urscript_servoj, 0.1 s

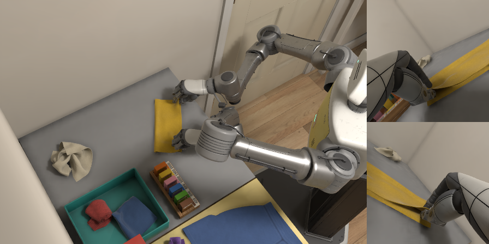R joints 46 44 -67 117 -9 -63 81, 664 -69 25, 51 14 -85, 82 22 53, 0, tips 17 42 134, 18 59 136, 7 47 77, -11 43 69. L joints 104 34 -117 121 -149 95 -40, 607 127 25, 51 14 -85, -82 -22 -53, 0, tips 17 -40 134, 17 -62 135, 7 -47 77, -11 -44 69. Torso joints 577. Base. Camera 452 919 1504, 9 -52 -85, -96 -26 6
servoj([0.7959, 0.7703, -1.1715, 2.0399, -0.1603, -1.1065, 1.4059]) # right
rq_move(255) # right
set_thumb([0.017, 0.042, 0.134]) # right
set_index([0.018, 0.059, 0.136]) # right
set_middle([0.007, 0.047, 0.077]) # right
set_ring([-0.011, 0.043, 0.069]) # right
servoj([1.8191, 0.5866, -2.0444, 2.1075, -2.6070, 1.6530, -0.6953]) # left
rq_move(255) # left
set_thumb([0.017, -0.040, 0.134]) # left
set_index([0.017, -0.062, 0.135]) # left
set_middle([0.007, -0.047, 0.077]) # left
set_ring([-0.011, -0.044, 0.069]) # left
set_torso([0.577])
set_base([0.000, 0.000, 0.0000])

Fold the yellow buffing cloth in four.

servoj([0.8052, 0.7665, -1.1680, 2.0319, -0.1491, -1.1045, 1.4018]) # right
rq_move(254) # right
set_thumb([0.017, 0.040, 0.134]) # right
set_index([0.018, 0.061, 0.135]) # right
set_middle([0.007, 0.047, 0.080]) # right
set_ring([-0.011, 0.043, 0.072]) # right
servoj([1.8260, 0.5957, -2.0450, 2.1019, -2.6053, 1.6386, -0.7038]) # left
rq_move(245) # left
set_thumb([0.017, -0.037, 0.134]) # left
set_index([0.017, -0.064, 0.135]) # left
set_middle([0.007, -0.048, 0.078]) # left
set_ring([-0.011, -0.043, 0.072]) # left
set_base([0.000, 0.000, 0.0003])
